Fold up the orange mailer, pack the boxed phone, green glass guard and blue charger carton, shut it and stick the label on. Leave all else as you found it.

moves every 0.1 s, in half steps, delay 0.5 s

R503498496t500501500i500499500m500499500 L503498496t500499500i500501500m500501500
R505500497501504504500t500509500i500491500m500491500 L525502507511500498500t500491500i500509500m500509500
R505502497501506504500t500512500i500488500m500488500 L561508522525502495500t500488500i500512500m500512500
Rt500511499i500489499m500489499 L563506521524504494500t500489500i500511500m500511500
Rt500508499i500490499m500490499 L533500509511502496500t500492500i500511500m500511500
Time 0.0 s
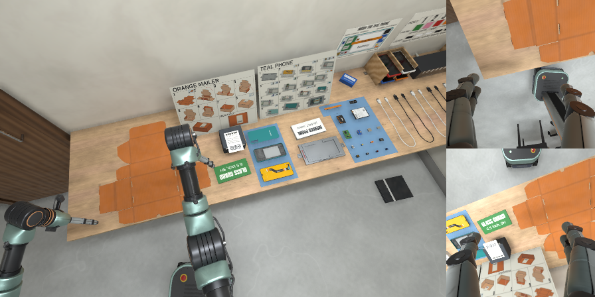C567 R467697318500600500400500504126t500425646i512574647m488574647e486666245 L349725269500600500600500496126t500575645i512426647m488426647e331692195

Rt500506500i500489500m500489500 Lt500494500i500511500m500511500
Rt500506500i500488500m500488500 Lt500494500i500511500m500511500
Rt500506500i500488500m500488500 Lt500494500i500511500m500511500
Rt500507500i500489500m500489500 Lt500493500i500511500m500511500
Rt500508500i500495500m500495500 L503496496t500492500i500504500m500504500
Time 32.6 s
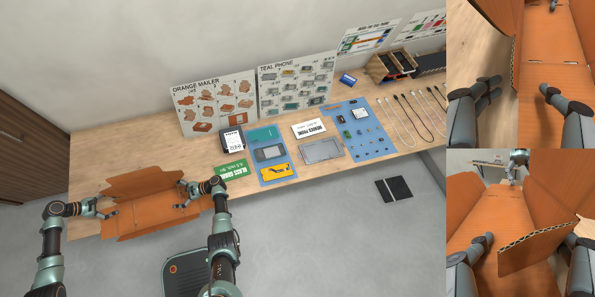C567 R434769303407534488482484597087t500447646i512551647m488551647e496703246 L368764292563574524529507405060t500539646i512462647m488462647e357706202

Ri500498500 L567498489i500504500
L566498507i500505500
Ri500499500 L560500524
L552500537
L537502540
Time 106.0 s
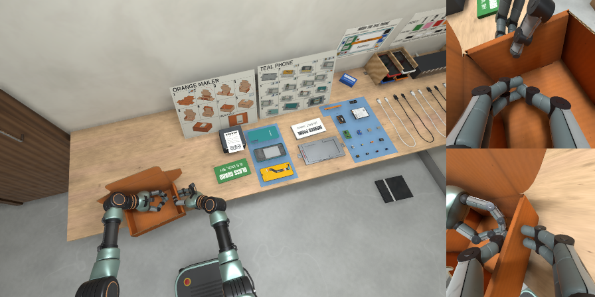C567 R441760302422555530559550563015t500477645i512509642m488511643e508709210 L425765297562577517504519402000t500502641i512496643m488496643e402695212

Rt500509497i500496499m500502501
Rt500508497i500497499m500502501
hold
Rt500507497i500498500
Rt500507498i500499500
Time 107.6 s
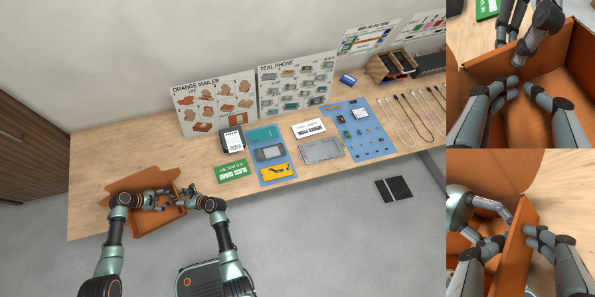C567 R441760301422554530559550563018t500479644i512513644m488516645e508709210 L429765298562576517504519402006t500512645i512489647m488489647e403695213

R495492493t500496501m500499500 L502502498
R495494495t500497501m500497500 L506502499
R497496495 L510500500i500498501
R497496495m500496500 L512498500
R495498497m500495500 L512496500
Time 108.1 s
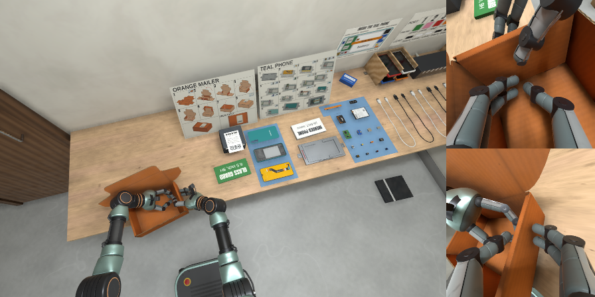C567 R441759300422555529559550563035t500475645i512526647m488529646e508709208 L429768298562576517504519402006t500512645i512489646m488489647e402693214

R493500496i500499500m500494500 L516496499
R491500496m500493500 L518496500i500496502
R489500496m500492500 L520494500i500494503
R485502493m500491499 L522492500
R483504493i500497500m500490499 L526490501i500491504
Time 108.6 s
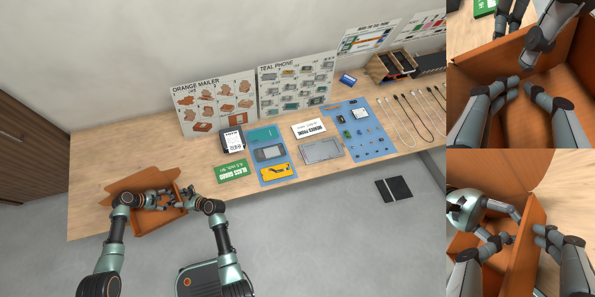C567 R440759299422555530559550563039t500473646i512528647m488530647e507709207 L430768299562577518504519402005t500512645i512491646m488489647e403693215

R483506493m500489499 L526490501i500488505
R481506492i500496499m500488499 L528490502i500486506
Rm500487499 L532490504i500483507
R480506490m500486498 L536488505i500481508
R480506490i500495500m500484498 L536488505i500479508
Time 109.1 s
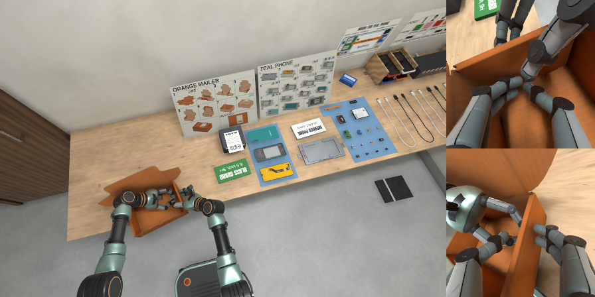C567 R440759299423555531560549563040t500472646i512528647m488531647e507709207 L432767299561577518504519402003t500512645i512496643m488489647e404693215

Rm500483498 L534490505i500476509
Ri500493500m500481498 Li500473509
Rm500480498 L530492504i500471510
Ri500492499m500479497 Li500469510
Rm500478497 Li500467510
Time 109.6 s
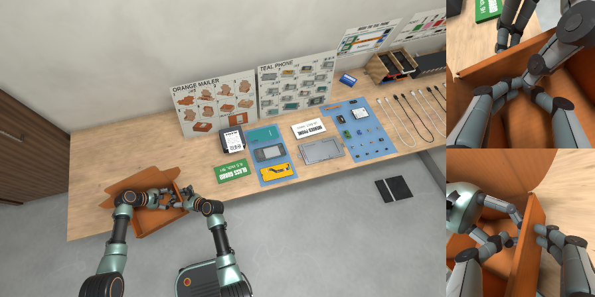C567 R440759300424556532561547564041t500472646i512529646m488533647e506709206 L433766300561577518505519402001t500512645i512499642m488489647e405693215

Ri500491499m500477496 Li500465510
Ri500491499m500476496 Li500463510
R482506488i500490499m500475496 L522494504i500462509
R490504488m500474495 L506498501i500460509
R498504487i500490499m500473495 L492502498i500459508
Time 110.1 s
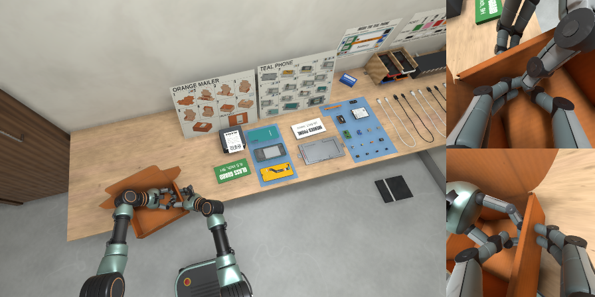C567 R440759300424556532561547564041t500472646i512529647m488533647e506709206 L433766300561577517504519402002t500512645i512498643m488489647e406693215

R505506485m500474494 L482508497i500459508
R507506483i500493498m500475493 L484512497i500463506
R501502484i500496499 L496512497i500473503
R496500489i500499499m500488495 L507510497i500488501
R494500491m500490496 L515506499i500498501
R491500492t500503499i500501500m500492497 L520504500i500505500
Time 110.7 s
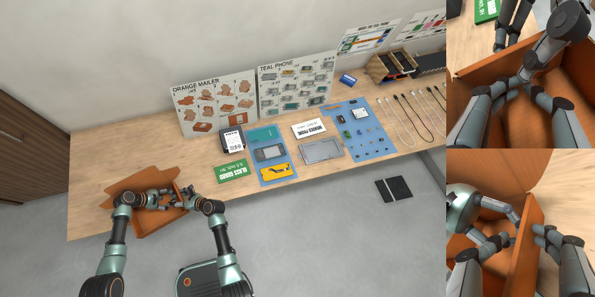C567 R441759300423555531560548564035t500472646i512524647m488527648e508709206 L431766299562577517504519402008t500512645i512486648m488489647e403694214

R487500491t500504499m500494497 L528504502i500510500
R484502491i500501501m500495498 L535504501i500514499
R479504492t500504499i500500501m500496498 L539504500i500518497
R477506493i500500502m500496499 L545506497i500521496
R475508493i500498502m500497500 L550506496i500523495
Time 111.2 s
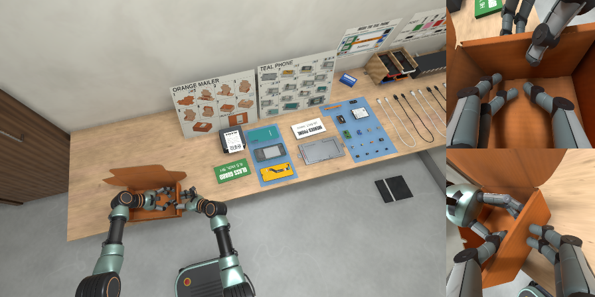C567 R442760298423555531560549563032t500470646i512522645m488517645e509710205 L429768299562576519505520402020t500512645i512462652m488489647e403693215

R471508494m500498501 L555506492i500525495
R469510494i500499501m500499501 L555506490i500526494
R467512493t500505499i500497500m500499501 L551504490i500527493
R469510494t500507499i500492499 L546498493i500520494
R469510494t500506499 L551494490i500519494
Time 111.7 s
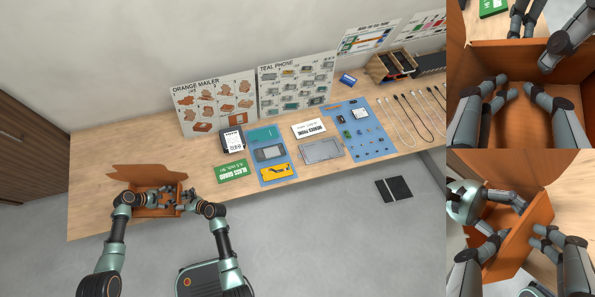C567 R442760297424556532562548562036t500472645i512529646m488521644e508710203 L432768302560577521508521403015t500512645i512471650m488489647e404691217

L553492488i500518495
Ri500491500 L554488486i500518495
L552484486
L550484485
Li500518493
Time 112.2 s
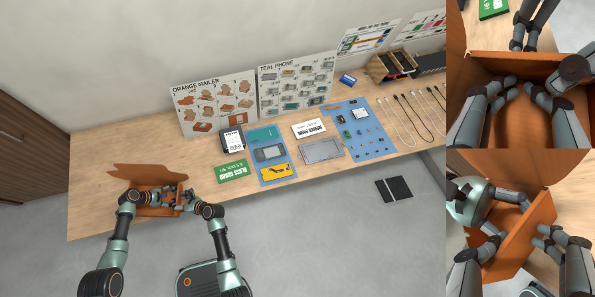C567 R441760297424557533563548562040t500473645i512535646m488525644e507710202 L435769303559578521508520402007t500512645i512486647m488489646e406689219

Li500518493
hold
Li500517493
hold
hold
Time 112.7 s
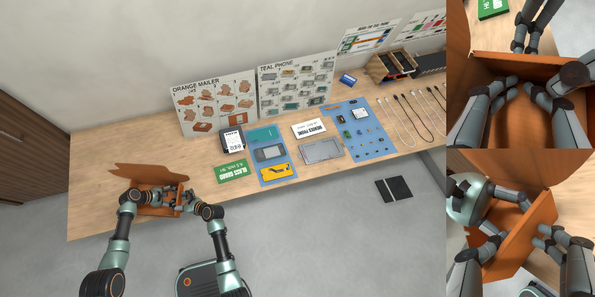C567 R441760296425557534564547561040t500473645i512535645m488526644e506710202 L435768303558579520507520402007t500512645i512488648m488489647e407690218

R474508497498490508500 L539492489499506494500i500517492
R480504496499492506500 L530492492
R486502497499494504500 L520494492499504496500
R490502500499494504500 L511498494500502498500
R488502508499490504500 L507500497500498498500i500512495
R485502515501484504500 L502500502498492498500i500508497
R481500523501480504500 L498500510498488498500i500504499
R478500526499478504500 L495500515498486498500i500502500
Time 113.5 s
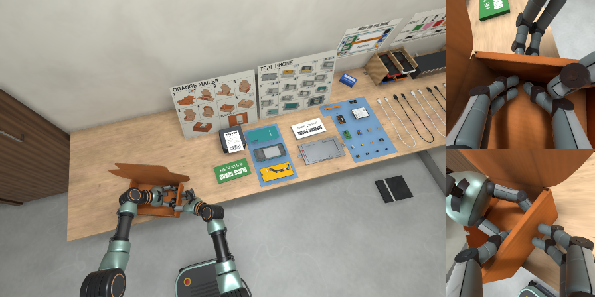C567 R441760296426558534564547560040t500473645i512535646m488525644e506710201 L436767303558579520508520402005t500512645i512492645m488489647e407690218

R476500528499478504500 L495500517498482498500i500500501
R476500528500478502500 L495500517500480498500i500498502
R475500526500476502500 L493500515500482500500i500496502
R473500523499478504500 L493500515500482500500i500495503
R476500520499480504500 L495500515500484498500i500494503
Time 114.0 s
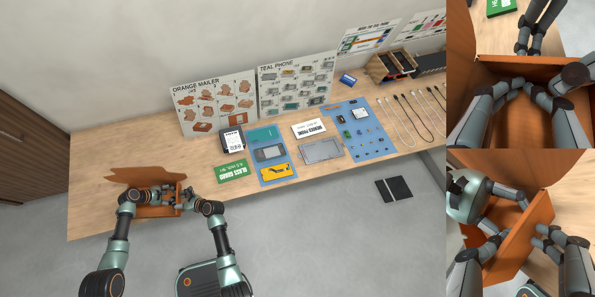C567 R440760299424558528560547565037t500474645i512532646m488524645e507709208 L434767306557578524514520403002t500512645i512498643m488489647e406690218

R479500512499484504500 L500500512500488498500i500493503
R483500503 L505500505i500492504
R489500496500494502500 L508500500498498500500i500491504
Li500490505
L511500498500500500500i500489505
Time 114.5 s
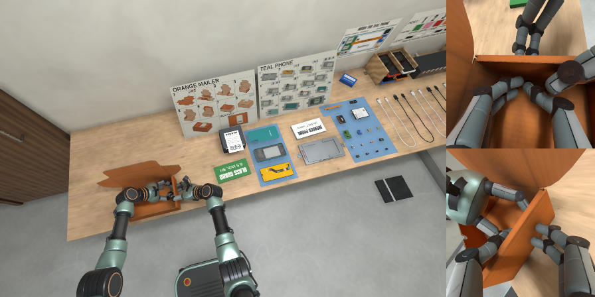C567 R436760307419558513546547575036t500474645i512532647m488524645e505701229 L428767312551578535533520408003t500512645i512496644m488489647e404690219

Li500488505
Li500487506
L510498500i500487506 B501500500
Li500486506 B507502498
Li500488504 B519506494
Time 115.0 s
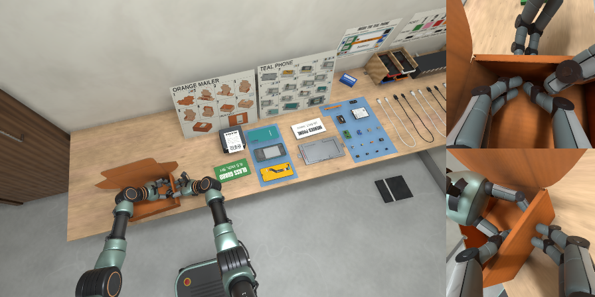C567 R435760309419558509542547578036t500475645i512532647m488524645e504698233 L427767313550578537537519409004t500512645i512494644m488489647e404689219

B533511489
B543514486
B548516485
Li500492503 B549516485
Li500492503 B546514486
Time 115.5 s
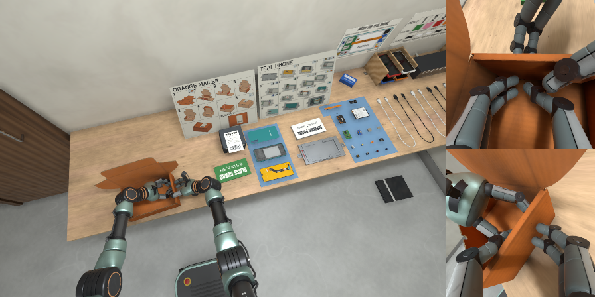C567 R435760311419558510543547578036t500476645i512533647m488526646e503698236 L427767315550579537537520409007t500512645i512488647m488489647e403690223

Li500493502 B539512488
B528509491
Li500494502 B515505494
hold
Li500495502
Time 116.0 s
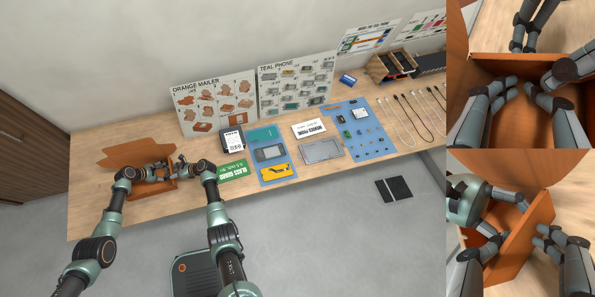C567 R429760336420558514547547575036t500476645i512533647m488526646e493698257 L421768340552578534532519407008t500512645i512487648m488489647e393690249

hold
Li500497502
hold
Li500498501
Li500498501
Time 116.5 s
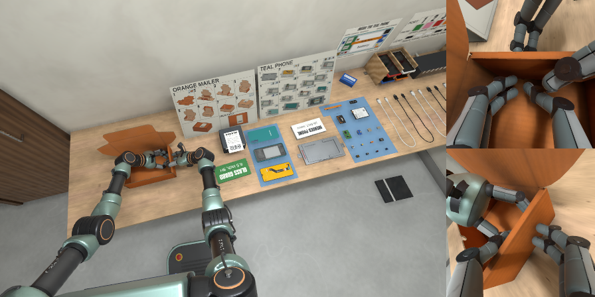C567 R427760346420558516548547574036t500476645i512533647m488526646e491699263 L420768351553578533530519406008t500512645i512486647m488489647e390690257

Li500498501
hold
Li500499501
R493496493t500499500i500496500m500498500 L505492495
R499492494t500486502i500506501m500510502 L492490490
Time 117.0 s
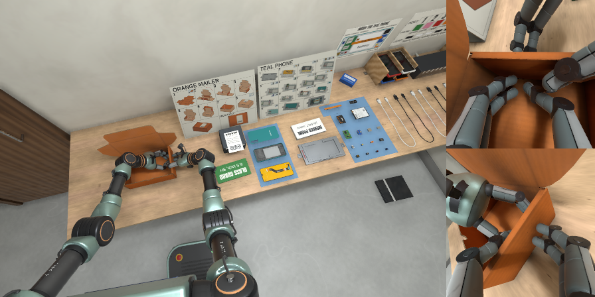C567 R428760345420558516549547574036t500476645i512533646m488526646e491698263 L420768350552579533530519407008t500512645i512487648m488489647e390690257

R503482495t500475501i500519501m500524501 L480476486i500501500
R505468495t500471500i500522500m500528500 L473458482
R505460495 L471444480i500502499
R503458495i500508499 L469438480i500502499
R513458494 L466434477
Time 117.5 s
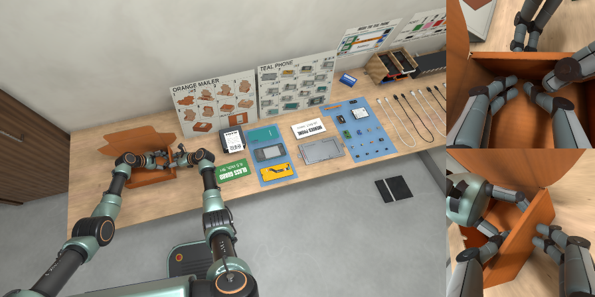C567 R428760345420558515548547574038t500475645i512533647m488527646e491699263 L420768349553579533530519406008t500512645i512486648m488489647e390691256

R532460492 L457428469i500501499
R547460491t500499500 L450422464
R553458490 L449418461
R566468487502496498500 L451438450499500504500
R591486481504490491500 L453472428498502512500
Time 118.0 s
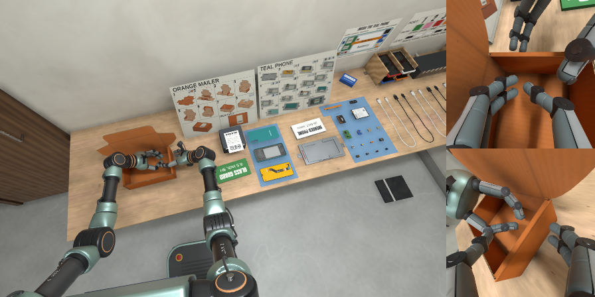C567 R429751344419557514547548574093t500444645i512555647m488555647e492701259 L412754345553578533529520406007t500512645i512488647m488489647e388699246

R607498476505486485500 L458496412498502518500
R615502476507484483500 L459502406498500520500
R613500475507484483500 L459500408498500520500
R613502475506482481500 L457502408498502520500
R609502477506482481500 L457502410498500520500
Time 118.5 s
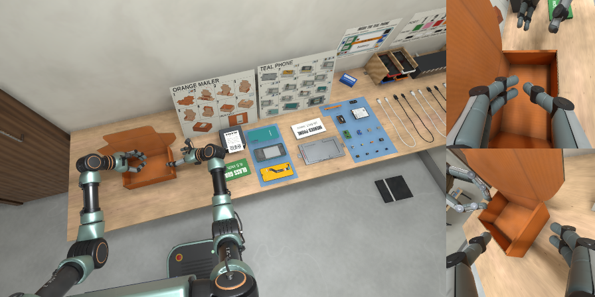C567 R444742342420559513546546576095t500443645i512555647m488555647e504704254 L398736334550580533529520407006t500512645i512489646m488489647e381705235

R611502477505484483500 L455502409498500520500
R613502475507484483500 L457502408498500520500
R609502475507484483500 L459502408498500520500
R611502475506484481500 L457502408498500520500
R613502475506484481500 L455502408498502520500
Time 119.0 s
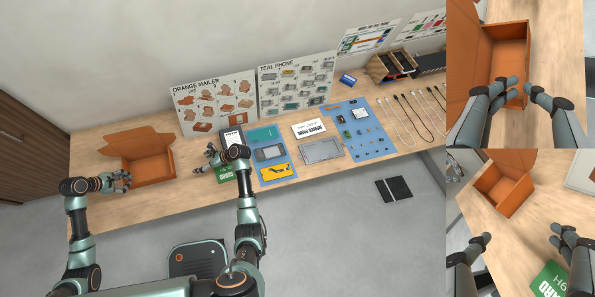C567 R476743335430571506541533585095t500443645i512556647m488555647e525702252 L386737308534588532524525406006t500512645i512489646m488489647e375710212

R613502475507484483500 L455502408498500520500
R611502475507484483500 L455502409498500520500
R611502475506484481500 L467500430499500516500
R609502477506486481500 L486500467
R611504477507486483500
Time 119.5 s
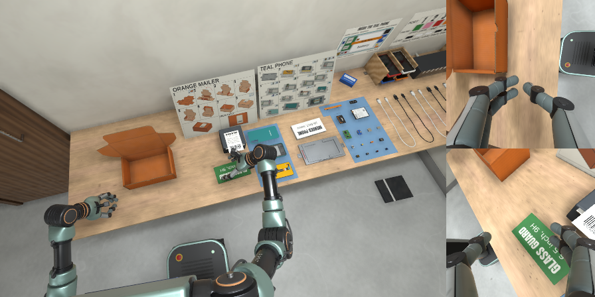C567 R507744328442582501532522592095t500443645i512556647m488555647e544695248 L374737283517594531519528406006t500512645i512489646m488489647e360706187

R613504477507484483500
R611502475506484481500
R613502473506484481500
R611500473508484481500
R609500475508484481500
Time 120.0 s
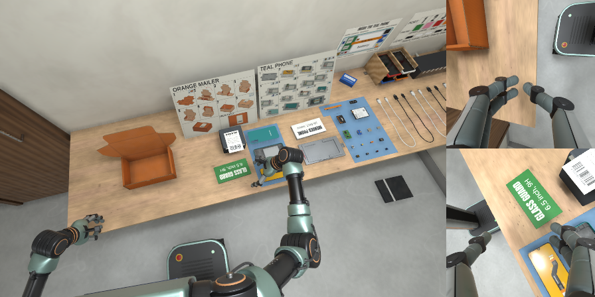C567 R538745322457590499521511597095t500443645i512556647m488555647e560684243 L365738267504595531516530406006t500512645i512489646m488489647e345694172

R611502475508484481500
R609502475508484481500
R585500480505488485500
R539498489 L498498498
hold
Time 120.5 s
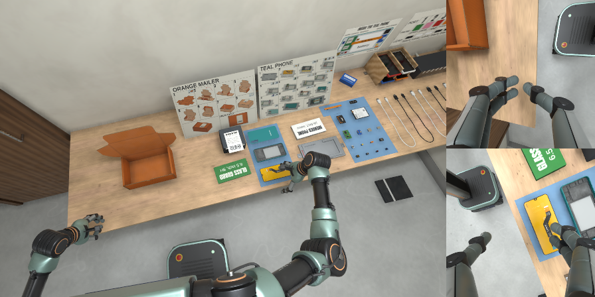C567 R570747315473596500506502600095t500443645i512556647m488555647e570673239 L365738267504595530516529406006t500512645i512489646m488489647e345694173

hold
R496498499
hold
hold
hold
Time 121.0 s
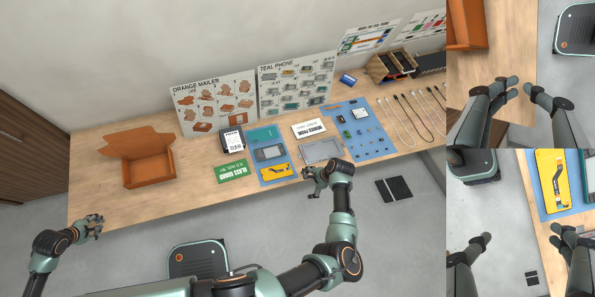C567 R591748311484599502496498600095t500443645i512556647m488555647e573668238 L366738267504595530516529406006t500512645i512489646m488489647e345694173

hold
R499494494
L499498496
hold
R497498495
hold
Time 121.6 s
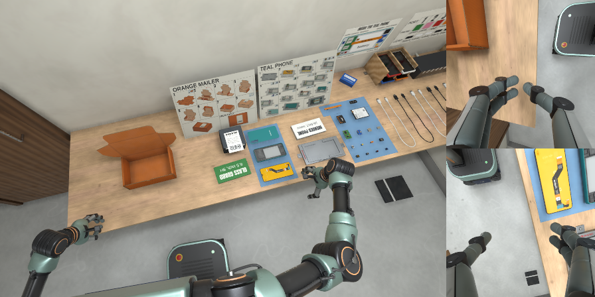C567 R591748311484599501496498600095t500443645i512556647m488555647e573669238 L365738267504595530516529406006t500512645i512489646m488489647e345694173

hold
B501498501
B505490505
B510480511
B515470516
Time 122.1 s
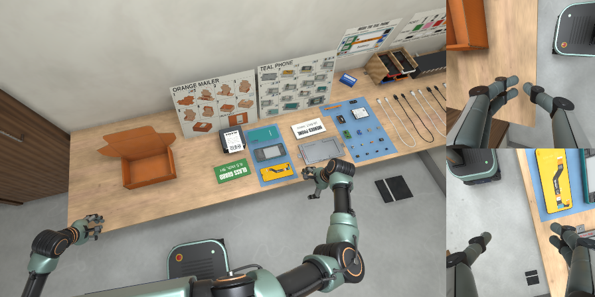C567 R591747310484599501496498600095t500443645i512556647m488555647e574668237 L365738267504595530516529406006t500512645i512489646m488489647e345694172

L507498505 B519461520
B523453525
B526449528
B528444530
B529443531
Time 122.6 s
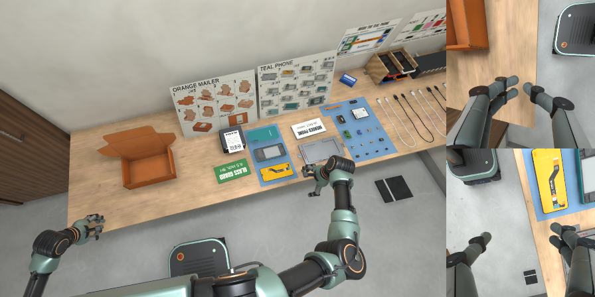C567 R592746316485599502494498600095t500443645i512556647m488555647e579668246 L368738268504595531518529406006t500512645i512489646m488489647e352694174

B529443531
B528446529
B527447529
B523454525
B519461521
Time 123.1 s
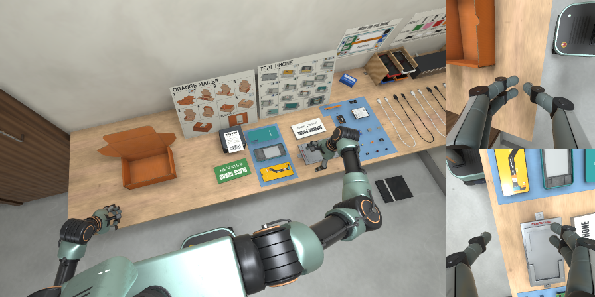C567 R605747350484599499484498599095t500443645i512556647m488555647e599668280 L386738279501595531527529408006t500512645i512489646m488489647e380693184

B515469517
B511478512
B506488507
hold
hold
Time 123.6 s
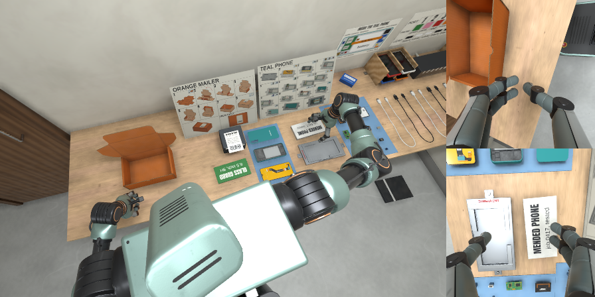C567 R613748386484599497474498596095t500443645i512556647m488555647e614668313 L403738292497595530537529412006t500512645i512489646m488489647e405693195

hold
hold
hold
hold
hold
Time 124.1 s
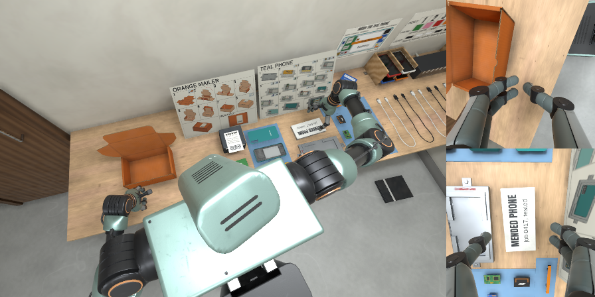C567 R614747396484599497471498596095t500443645i512556647m488555647e616667320 L407738295496595530540529413006t500512645i512489646m488489647e411693198

hold
hold
R499518496
R500542498502500500500
R500554498
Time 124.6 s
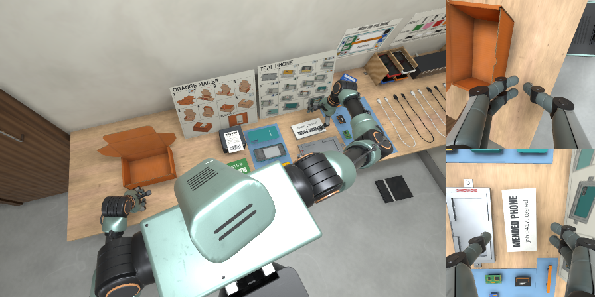C567 R614747395484599497471498596095t500443645i512556647m488555647e616668320 L407738295496595530540529413006t500512645i512489646m488489647e411693198

R502552498504500499500
R500548498
R499546496502502500500
R499534496
R501524496
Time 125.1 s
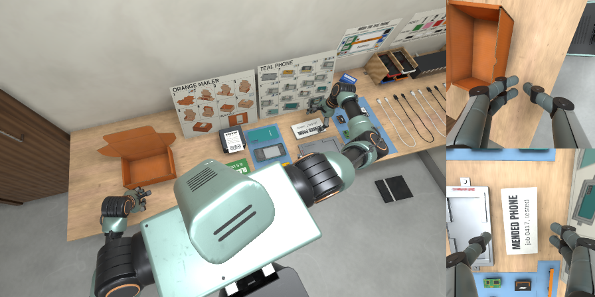C567 R613753395484599498471497596095t500443645i512556647m488555647e612673321 L407738294496595530540529413006t500512645i512489646m488489647e411693198

R500518498
R500516498
R500508498
hold
hold
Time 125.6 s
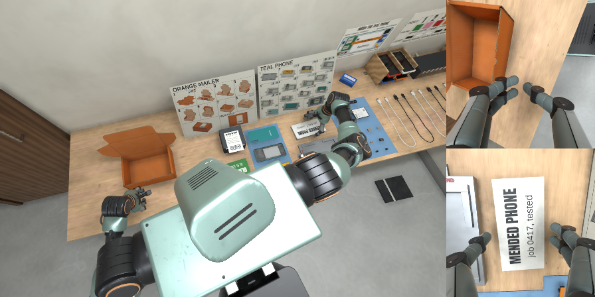C567 R614766395483599499471496596095t500443645i512556647m488555647e606679323 L407738295496595530540529413006t500512645i512489646m488489647e411693198

Rt500505500i500497500m500496500
Rt500513500i500489500m500488500
Ri500489500m500488500
Ri500489500m500501500
Rt500499500i500498500m500497500
Rt500509500i500492500m500489500
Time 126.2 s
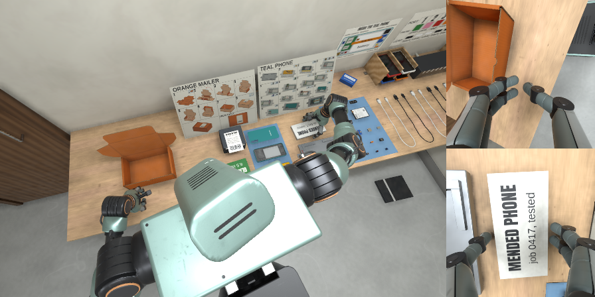C567 R614769395484599499471496596095t500443645i512555647m488555647e604681324 L407738295496595530540529413006t500512645i512489646m488489647e411693198

R498498498t500518499i500485499m500482499
Rt500521498i500483499m500482499
Rt500524498i500481499m500480499
Rt500524498i500481499
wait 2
R498484498 L500502502
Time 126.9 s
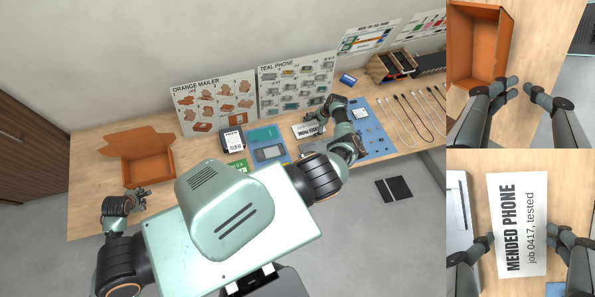C567 R614769395484599499471496596080t500450645i512548647m488548647e604681324 L407738295496595530540529413006t500512645i512489646m488489647e411693198

R499468496 L499504504500498500500
R504446493 L498502502
R504432489
R504424489t500524497i500490499m500477497 L498498498
R494428487
R454450483500502500500
R411472476500504500500
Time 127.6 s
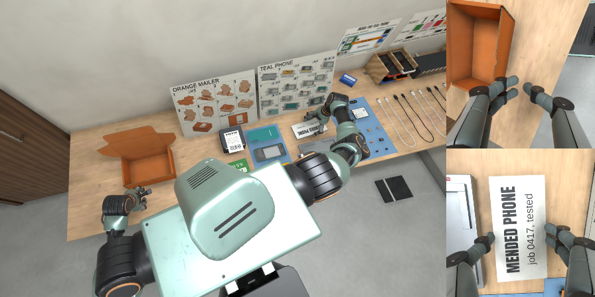C567 R614763394484599499471496596077t500451646i512542647m488549647e609677321 L407739296496595530540529413006t500512645i512489646m488489647e413695199

R389480472500506502500
R391480472500508502500
R391480474500508500500
R395482475500506500500
R393482475502506502500
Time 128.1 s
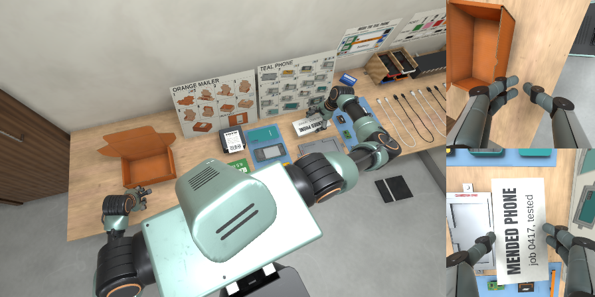C567 R605749391485599500473496596076t500452646i512543646m488549647e620664316 L407738296496595530540529413006t500512645i512489646m488489647e414695200

R391482474500506502500
R391482474500506502500
R391482474500506502500
R395482475500506500500
R393482475500506500500
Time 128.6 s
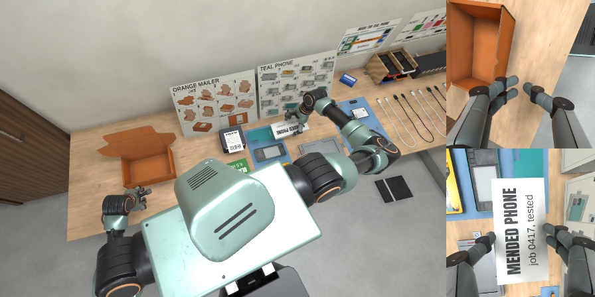C567 R575745384484599501479495598076t500452646i512543646m488549647e618670313 L407739296496595530540529413006t500512645i512489646m488489647e414695200

R393482475500506500500
R391482472500506500500
R393482473502506500500
R393482475504506503500
R395484473505506503500
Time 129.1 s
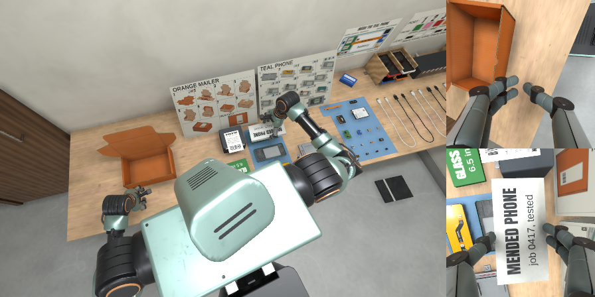C567 R545741378484599502485496599076t500452646i512543646m488549647e597694310 L407739296496595530540529413006t500512645i512489646m488489647e414695200

R403484475508506502500
R440488484
R481494492
R502498498
hold
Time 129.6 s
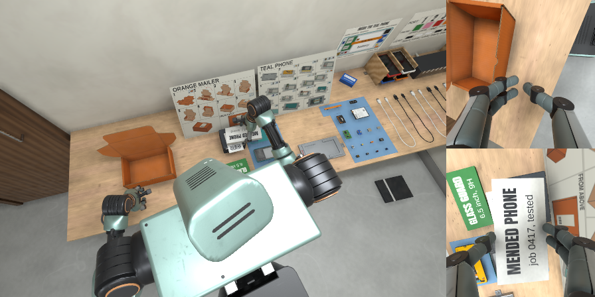C567 R515737372483598505491493599076t500452646i512543646m488549647e559710303 L407739296496595530540529413006t500512645i512489646m488489647e414695199

hold
hold
R500498498502500500500
hold
R502498498
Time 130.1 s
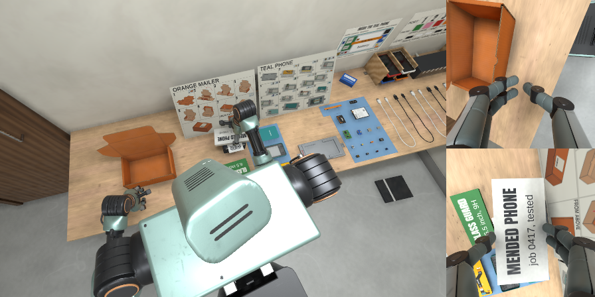C567 R508735370483598508493491599076t500452646i512543646m488549647e547711299 L407739296496595530540529413006t500512645i512489646m488489647e413695199

hold
hold
hold
B500502501
B500510503
